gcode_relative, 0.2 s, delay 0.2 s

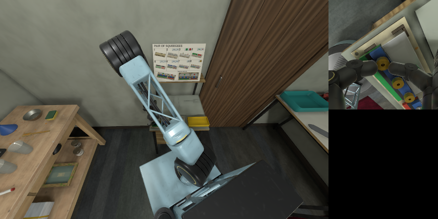R 560 8 48, 5 -9 -99, 49 -86 10, 17, tips 0 -21 159, 30 103 174, 0 18 161, -30 95 176. Camera 9 171 935, 57 -27 -78, -43 -90 0

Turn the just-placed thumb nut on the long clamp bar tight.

G91 G1 X0.4 Y0.7 Z0.0 A-0.1 B-0.1 C-6.9 S0.0
